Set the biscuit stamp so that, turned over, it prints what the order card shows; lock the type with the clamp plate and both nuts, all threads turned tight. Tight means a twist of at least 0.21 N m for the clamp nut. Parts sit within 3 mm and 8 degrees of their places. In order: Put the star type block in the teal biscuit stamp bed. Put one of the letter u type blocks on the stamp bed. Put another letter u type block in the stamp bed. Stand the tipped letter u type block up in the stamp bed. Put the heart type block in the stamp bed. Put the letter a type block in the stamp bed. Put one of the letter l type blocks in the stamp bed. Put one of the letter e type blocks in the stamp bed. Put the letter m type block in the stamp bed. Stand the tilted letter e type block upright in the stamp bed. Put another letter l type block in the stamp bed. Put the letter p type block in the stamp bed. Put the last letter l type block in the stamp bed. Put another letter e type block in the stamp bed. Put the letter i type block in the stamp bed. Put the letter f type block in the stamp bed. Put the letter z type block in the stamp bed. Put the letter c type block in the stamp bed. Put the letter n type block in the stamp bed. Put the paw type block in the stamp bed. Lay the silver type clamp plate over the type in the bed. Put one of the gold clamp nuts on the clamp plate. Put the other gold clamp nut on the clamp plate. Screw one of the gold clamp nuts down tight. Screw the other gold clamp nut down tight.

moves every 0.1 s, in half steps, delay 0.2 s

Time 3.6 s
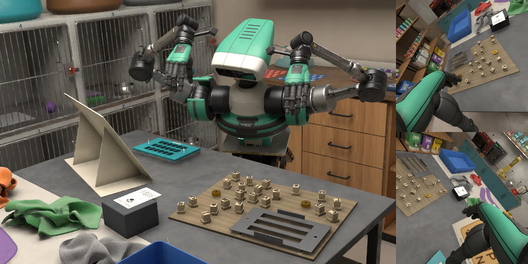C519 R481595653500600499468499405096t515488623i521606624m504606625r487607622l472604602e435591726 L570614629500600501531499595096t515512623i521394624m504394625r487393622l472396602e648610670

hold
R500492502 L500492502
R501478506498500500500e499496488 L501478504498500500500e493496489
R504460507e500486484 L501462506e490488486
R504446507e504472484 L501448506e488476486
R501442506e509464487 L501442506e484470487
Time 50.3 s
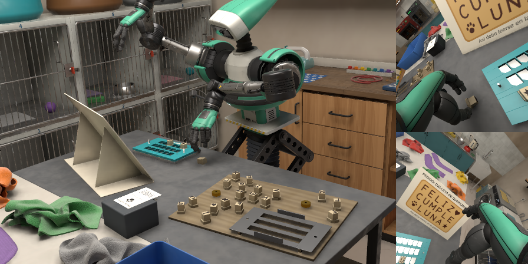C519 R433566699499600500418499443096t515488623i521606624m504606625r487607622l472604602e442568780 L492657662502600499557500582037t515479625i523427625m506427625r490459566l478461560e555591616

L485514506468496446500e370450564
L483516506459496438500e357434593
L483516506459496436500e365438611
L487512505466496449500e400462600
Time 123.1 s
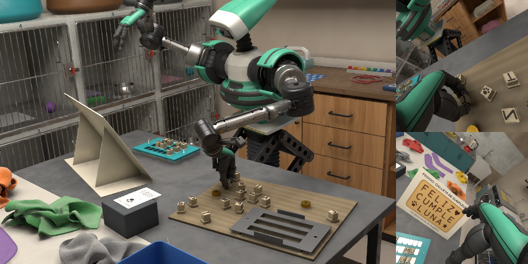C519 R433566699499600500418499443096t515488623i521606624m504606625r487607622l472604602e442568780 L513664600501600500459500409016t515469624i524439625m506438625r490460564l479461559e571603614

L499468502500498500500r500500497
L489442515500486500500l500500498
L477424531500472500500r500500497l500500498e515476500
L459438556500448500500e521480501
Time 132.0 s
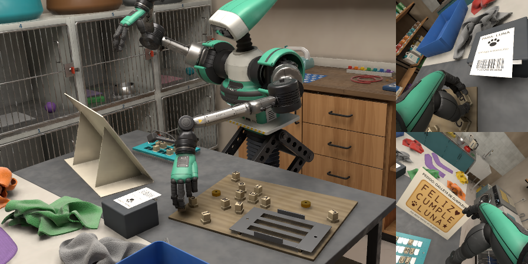C519 R433566699499600500418499443096t515488623i521606624m504606625r487607622l472604602e442568780 L478660563500600500508500600015t515469624i524438625m506439625r490460561l479460555e562599614

L485468601500514500500t501487496m500506498r500499497l500500498
L479488627500518498500t501486496i498507498l500499498
L477494642500520498500t501484495i498508498m500507497
L477496651502522500500r499499499l500499499e488496501
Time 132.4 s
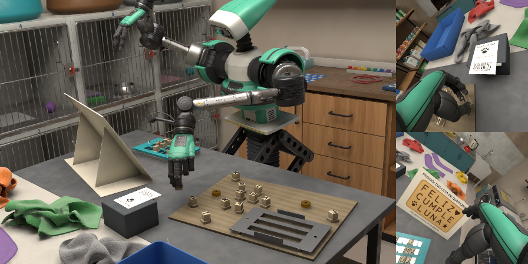C519 R433566699499600500418499443096t515488623i521606624m504606625r487607622l472604602e442568780 L476650579500600500516500599015t515469624i524438625m506439625r490459558l479460552e565595614

L476498655502522500500e480490503
L476500655502522500500r499498499l500499500e466492505
L476500655502522500500e453494508
L478506654502522500500e441498511
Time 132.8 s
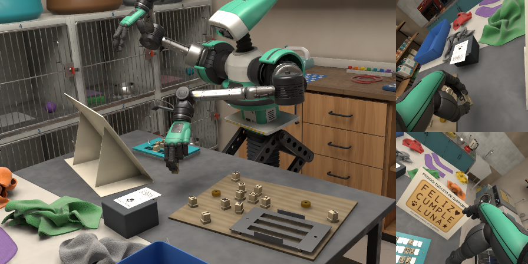C519 R433565699499600500418499443096t515488623i521606624m504606625r487607622l472604602e442567780 L471649609500600499530501595015t515469624i523438625m507439625r490458556l478459551e561594615

L475502653500522500500e432498516
L475504653500522500500e421500522
L475504653502522500500e411498533
L475508653502522500500e406496543
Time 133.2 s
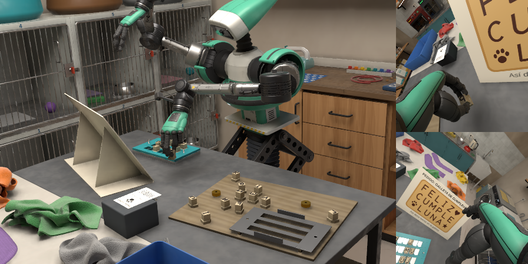C519 R433566699499600500418499443096t515488623i521606624m504606625r487607622l472604602e442568780 L466649640500600499545501589015t515469624i523438625m507439625r489457556l478458551e548594618

L477510651502522500500e404502552
L479512642502520500500e409506556
L480514625502518500500e420508558
L485516595500514500500
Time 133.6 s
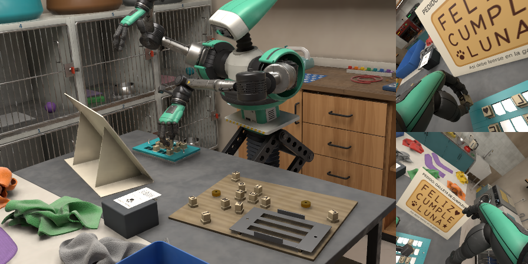C519 R433566699499600500418499443096t515488623i521606624m504606625r487607622l472604602e442568780 L461651670500600500558500582015t515469624i523438625m507439625r489457556l478458551e529594628

L490516565500510500500
L496510532
L499504511
hold
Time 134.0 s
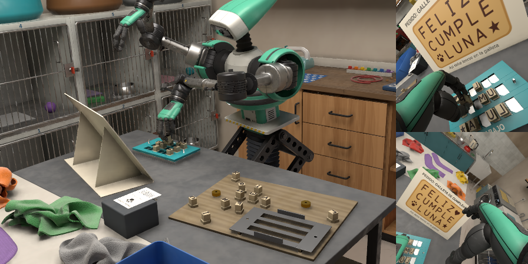C519 R433566699499600500418499443096t515488623i521606624m504606625r487607622l472604602e442568780 L459654688500600500564500576015t515469624i523438625m507439625r489457556l478458551e519596636

L500498500
hold
L500504500500504502500
L500516500501512506500
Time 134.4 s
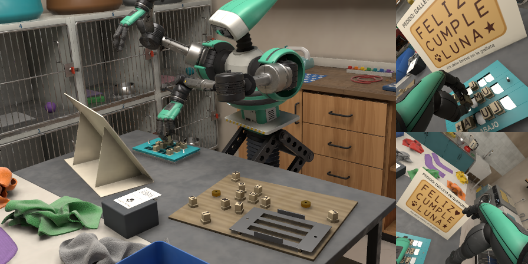C519 R433566699499600500418499443096t515488623i521606624m504606625r487607622l472604602e442568780 L458654688500600500565500576015t515469624i523438625m507439625r489457556l478458551e519596636

L500526500502514508500
L500528500
L500524500
L500520500
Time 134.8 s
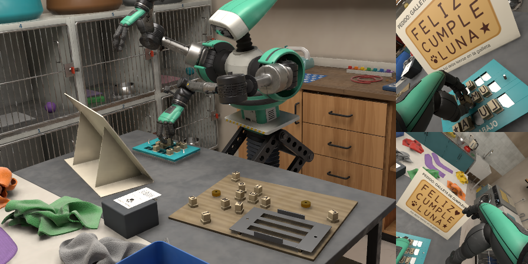C519 R433566699499600500418499443096t515488623i521606624m504606625r487607622l472604602e442568780 L458659689496600501570502572015t515469624i523438625m507439625r489457556l478458551e521598634

L500514500
hold
hold
hold
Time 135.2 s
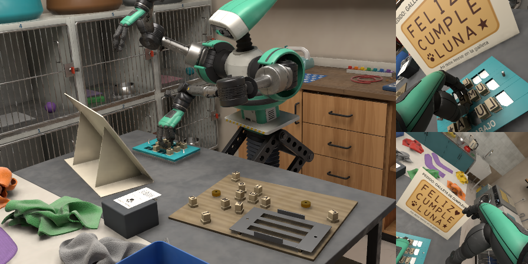C519 R433566699499600500418499443096t515488623i521606624m504606625r487607622l472604602e442568780 L458662688496600501570502572015t515469624i523438625m507439625r489457556l478458551e521599634

L500502502t500492498i500504499m499503499
L500504502t501500500i500501500m500501500
L500504500500502500500t500501500i500499500m500499500
Lt500502500i499498500m501498500
L500498500i500498500m500497500
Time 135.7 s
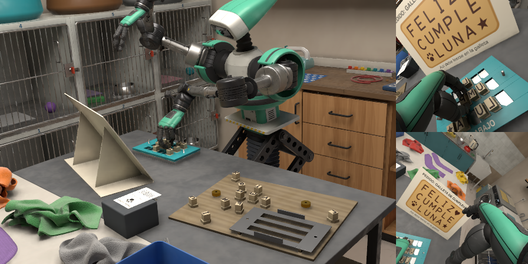C519 R433566699499600500418499443096t515488623i521606624m504606625r487607622l472604602e442568780 L458662689496600501570502572017t515470624i524438626m507438625r489457556l478458551e521600634

L500494500500498500500t500502500i500497500m500497500
L500482500i500497500m500497500r500500501l500500501
L501468498500496500500r500502504l501502503e501480498
L509450485500488500500t500504500i500496500m500496500r500501503l501503504e507472494
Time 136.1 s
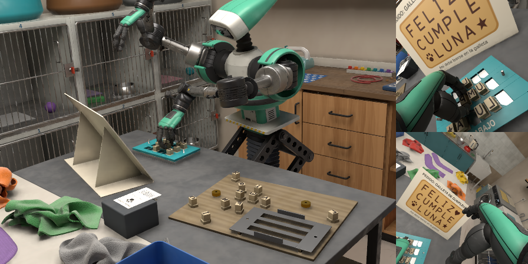C519 R433566699499600500418499443096t515488623i521606624m504606625r487607622l472604602e442568780 L458662688496600501570502572022t515472624i523435626m507435625r489457556l478458551e521599634

L516442465500474500500r500502506l500501504e514472488
L527454437500452498500r500500504l500500503e521468484
L539478411501432496500r500500504l500500503e524452488
L550490390501412496500r500500502e534424487
